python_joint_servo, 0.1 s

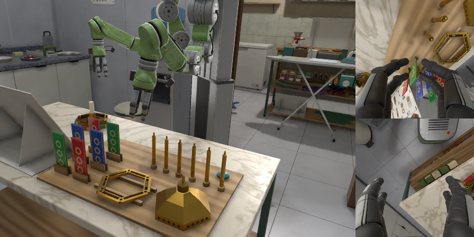R joints 13 -27 92 51 111 158 8, 451 -284 1001, 0 0 -100, 0 100 0, 126, tips 18 -74 147, 18 74 147, -18 74 147, -18 -74 147. L joints 42 0 69 50 125 155 -40, 461 475 1012, 16 -9 -98, 46 89 -1, 25, tips 18 21 147, 18 -20 146, -18 -20 147, -18 20 146. Torso joints 751. Base. Camera 716 1288 1315, -41 -84 -35, -90 43 3
right.servo_j([0.232, -0.477, 1.612, 0.899, 1.941, 2.760, 0.137])
right.gripper.move(0.126)
right.move_thumb(0.018, -0.074, 0.147)
right.move_index(0.018, 0.074, 0.147)
right.move_middle(-0.018, 0.074, 0.147)
right.move_ring(-0.018, -0.074, 0.147)
left.servo_j([0.725, 0.000, 1.203, 0.878, 2.180, 2.708, -0.704])
left.gripper.move(0.025)
left.move_thumb(0.018, 0.021, 0.147)
left.move_index(0.018, -0.020, 0.146)
left.move_middle(-0.018, -0.020, 0.147)
left.move_ring(-0.018, 0.020, 0.146)
torso.move(0.751)
base.move(0.000, 0.000, 0.000)

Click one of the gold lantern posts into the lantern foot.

right.servo_j([0.231, -0.477, 1.612, 0.898, 1.940, 2.760, 0.137])
left.servo_j([0.806, 0.102, 1.101, 0.860, 2.222, 2.645, -0.688])
left.move_middle(-0.018, -0.020, 0.146)
